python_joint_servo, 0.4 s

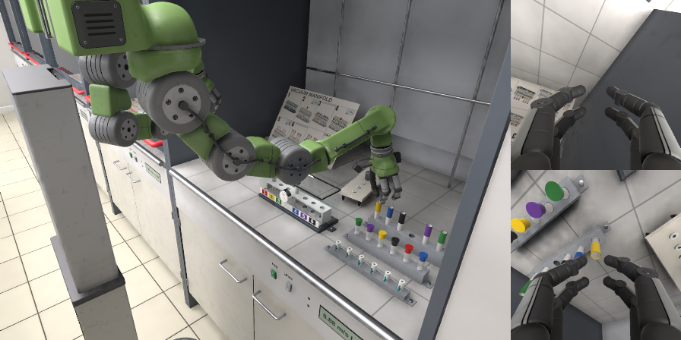R joints 7 37 21 48 138 113 73, 697 -297 130, 21 -11 -97, 48 88 0, 24, tips 18 -20 147, 18 20 147, -18 19 146, -18 -19 146. L joints 30 -9 71 72 127 140 36, 509 442 266, 37 21 -91, -50 87 -1, 29, tips 18 22 147, 18 -23 146, -18 -22 146, -18 22 146. Torso joints 835. Base. Camera -170 -800 695, 53 72 -46, 80 -60 -1
right.servo_j([0.127, 0.646, 0.361, 0.841, 2.408, 1.977, 1.277])
right.gripper.move(0.024)
right.move_thumb(0.018, -0.020, 0.147)
right.move_index(0.018, 0.020, 0.147)
right.move_middle(-0.018, 0.019, 0.146)
right.move_ring(-0.018, -0.019, 0.146)
left.servo_j([0.525, -0.155, 1.244, 1.249, 2.216, 2.436, 0.636])
left.gripper.move(0.029)
left.move_thumb(0.018, 0.022, 0.147)
left.move_index(0.018, -0.023, 0.146)
left.move_middle(-0.018, -0.022, 0.146)
left.move_ring(-0.018, 0.022, 0.146)
torso.move(0.835)
base.move(0.000, 0.000, 0.000)

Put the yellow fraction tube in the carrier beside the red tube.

right.servo_j([0.127, 0.650, 0.324, 0.835, 2.437, 1.924, 1.299])
right.gripper.move(0.015)
right.move_thumb(0.018, -0.015, 0.147)
right.move_index(0.018, 0.015, 0.147)
right.move_middle(-0.018, 0.015, 0.146)
right.move_ring(-0.018, -0.015, 0.146)
left.servo_j([0.526, -0.153, 1.253, 1.243, 2.210, 2.445, 0.629])
torso.move(0.833)
